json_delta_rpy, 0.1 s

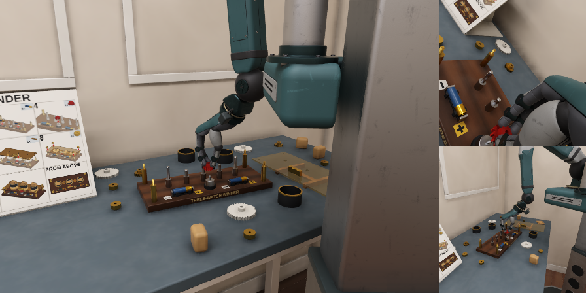R 292 317 94, 1 1 -100, 62 78 1, 8, tips 16 34 124, 25 57 126, 6 58 125. Base. Camera -489 266 385, 95 3 -31, 3 -100 1

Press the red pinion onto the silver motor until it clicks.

{"arm": {"position": {"x": 0.2, "y": -0.2, "z": -0.6}, "grip": 0.00, "middle": {"middle_x": 0.8, "middle_y": 1.0, "middle_z": 0.0}}}
